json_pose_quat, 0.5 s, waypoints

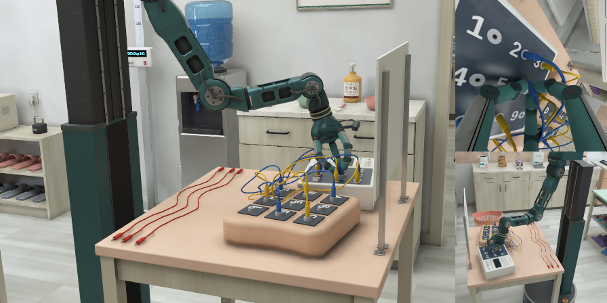R 564 110 101, 41 -49 -77, 2 -84 54, 12, tips 0 -14 152, 13 7 152, -12 7 152. Base. Camera 912 -1449 552, -39 89 -24, 92 39 -4
{"arm": {"position": [0.564, 0.110, 0.101], "rotation": [0.273, 0.938, 0.067, 0.200], "gripper": 0.012, "thumb": [0.000, -0.014, 0.152], "index": [0.013, 0.007, 0.152], "middle": [-0.012, 0.007, 0.152]}, "base": [0.000, 0.000, 0.000]}

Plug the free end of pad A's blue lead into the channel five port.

{"arm": {"gripper": 0.000, "thumb": [0.000, -0.003, 0.148], "index": [-0.001, 0.000, 0.146], "middle": [0.001, -0.001, 0.145]}}
